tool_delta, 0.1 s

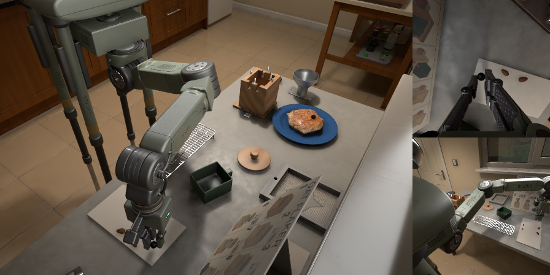R -114 652 365, -1 100 -1, -95 0 32, 14. Base. Camera 711, 1 67 74, 100 -1 0

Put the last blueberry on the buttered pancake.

R500500491500500500498
